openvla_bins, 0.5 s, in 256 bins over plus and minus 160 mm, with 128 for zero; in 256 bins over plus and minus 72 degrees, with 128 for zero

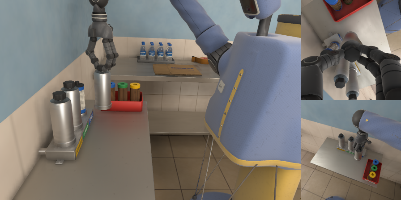R -208 -149 951, -4 92 38, 89 21 -41, 29, tips 0 -25 175, 15 26 177, -15 27 178. Base. Camera 511, 5 -92 -39

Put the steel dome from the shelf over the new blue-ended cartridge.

123 87 110 130 94 114 24 128 128 128 128 128 128 128 128 128 128 128 128
